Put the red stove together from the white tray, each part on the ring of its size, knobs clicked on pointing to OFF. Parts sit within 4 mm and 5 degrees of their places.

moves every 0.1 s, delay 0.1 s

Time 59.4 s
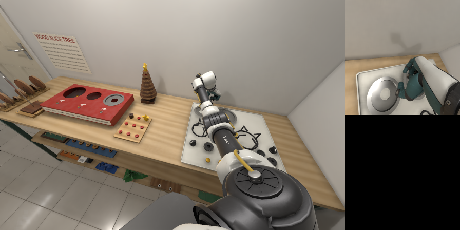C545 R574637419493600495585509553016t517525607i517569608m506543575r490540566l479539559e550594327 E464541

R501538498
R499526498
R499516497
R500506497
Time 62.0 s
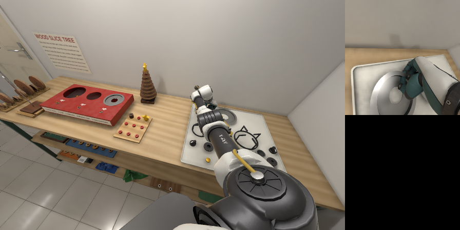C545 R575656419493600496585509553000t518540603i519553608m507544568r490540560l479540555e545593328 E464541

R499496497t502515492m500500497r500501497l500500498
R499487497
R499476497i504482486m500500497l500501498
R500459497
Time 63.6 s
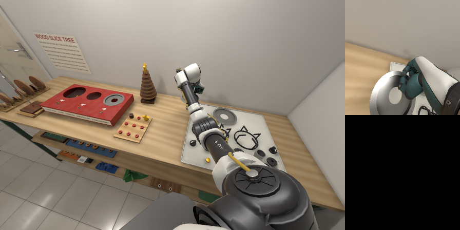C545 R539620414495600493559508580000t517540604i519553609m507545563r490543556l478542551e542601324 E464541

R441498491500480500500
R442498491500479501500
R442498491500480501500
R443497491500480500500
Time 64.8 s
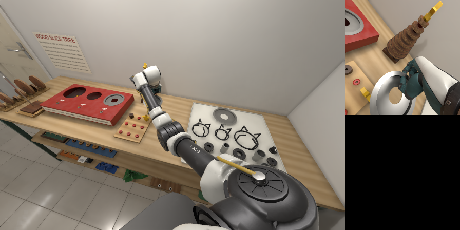C545 R475621405501600491490509599000t517540604i519553608m507545563r490543556l478542551e505600316 E464541

R452498492500491501500
R470498494500494500500
R487497497
hold
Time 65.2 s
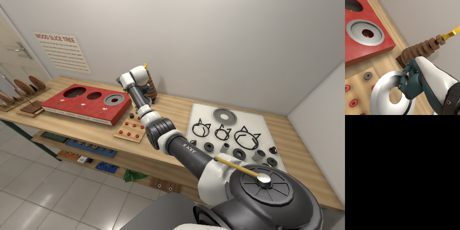C545 R457621402502600491477509597000t517540604i519553608m507545563r490543556l478542551e496594314 E464541

hold
hold
hold
R500498498
B502503499
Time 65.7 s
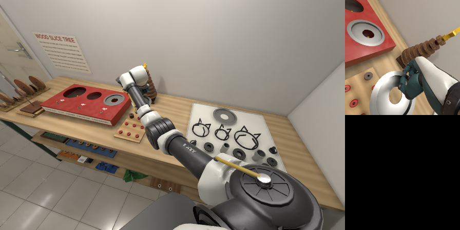C545 R457620402502600491477509597000t517540604i519553608m507545563r490543556l478542551e496593314 E464541

B506508497
B511514495
Rt503514492m500501499 B516519493
B520524491
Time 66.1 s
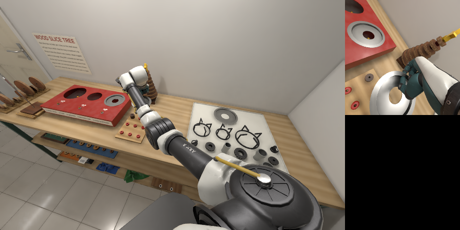C545 R456620402502600491477509597000t517540604i519553608m507545563r490543556l478542551e495593314 E464541

B524530489
B528535488
B532539486
B535543485
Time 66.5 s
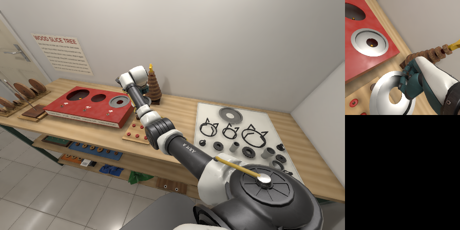C545 R456620402502600491477509597000t518540604i519553608m507545562r490543556l478542551e497593313 E464541

B538547483
B541550482
B543552481
B545554481
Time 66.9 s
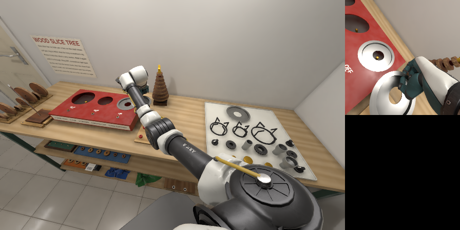C545 R457620402502600491477509597000t518540604i519553608m507545562r490543556l478542551e498593314 E464541

B546556480
B547558479
Rt502514493i504481484 B548559479
B548559479
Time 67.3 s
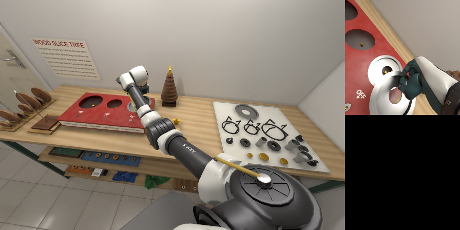C545 R457621402502600491477509597000t518540604i519553608m507545562r490543556l478542551e499593313 E464541

B547557479
B546556480
B546555480
B543553481
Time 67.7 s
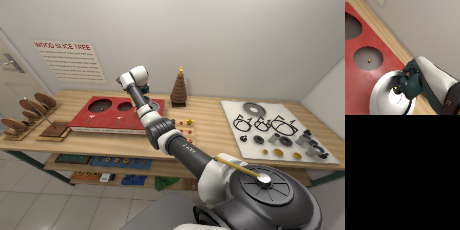C545 R457620402502600491477509597000t518540604i519552608m507545562r490543556l478542551e499593314 E464541

B541550482
B538547483
B535543484
B532539486
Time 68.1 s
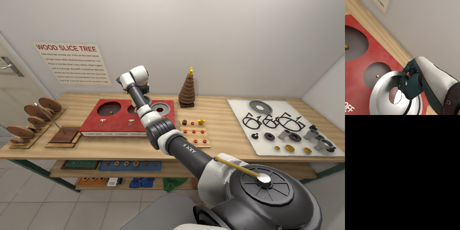C545 R458621402502600491477509597000t518540604i519552608m507545562r490543556l478542551e499593314 E464541

B529535488
B524530489
B520525491
B516520493
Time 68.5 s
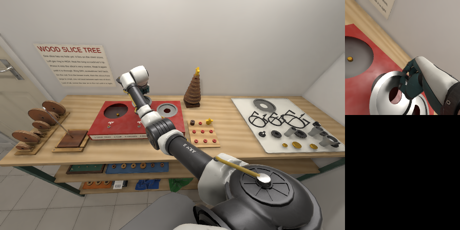C545 R458621402502600491477509597000t518540604i519552608m507545562r490543556l478542551e497594313 E464541

B512515495
B507508497
hold
hold
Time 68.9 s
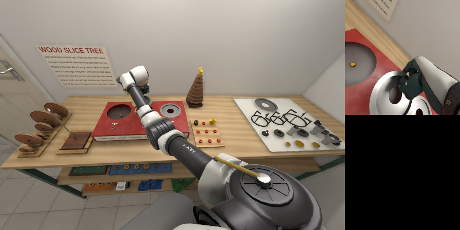C545 R458621402502600491477509597000t518540604i519552608m507545562r490543556l478542551e497594314 E464541

hold
hold
hold
R501509500503500500500
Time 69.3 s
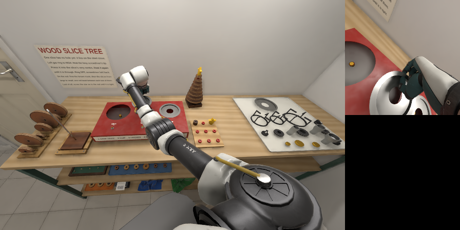C545 R457620402502600491477509597000t518540604i519552608m507545562r490543556l478542551e495594314 E464541

R505521503506500500500
R507533504507500500500
R506533504506500501500
R503529501
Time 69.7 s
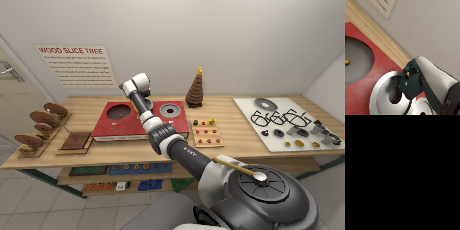C545 R459629404502600498477502597000t518540604i519552608m507545562r490543556l478542551e498599312 E464541

R501522499
R500514498
R500509498
R500504499
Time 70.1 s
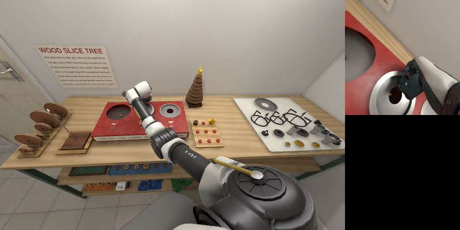C545 R459638404501600500477500597000t518540604i519552608m507545562r490543556l478542551e499603310 E464541

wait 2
Rt502510495i503485488
Rt501504499i501494497
Rt500499500i500501500
Rt500497500i500503500
Rt500495501i500505500
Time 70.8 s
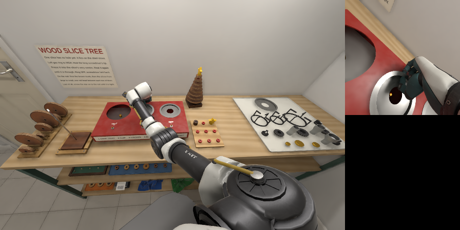C545 R459639404501600500477500597000t518539604i519553609m507545562r490543556l478542551e500603310 E464541

Rt499481502i498520499m500499505r500498504l501498502
Rt499478502i497523499m500499506r500499504l501498503
Rt499482500i497520498m500500506r500498507l500498506
Rt500497501i497511498m500500506r500500504
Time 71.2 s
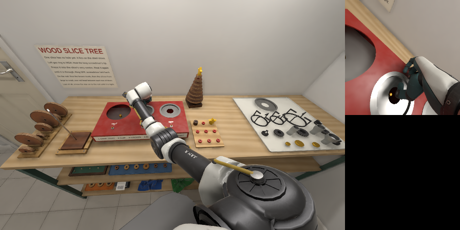C545 R459639404501600500477501597024t517520606i517573607m507544567r490542559l479540554e500603310 E464541

Rt500504501i498504499m500499505r500500503
Ri500495501m500499504r500500502l501500502
Rt500503500i501492502r500500502
Ri501492501r500500502l501500502
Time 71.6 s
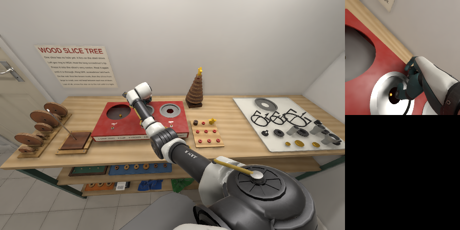C545 R459639404501600500477501597023t517522607i516577607m507544573r490541564l479539558e500603310 E464541

Rl500500501
Ri500497501r500499501
hold
hold
hold
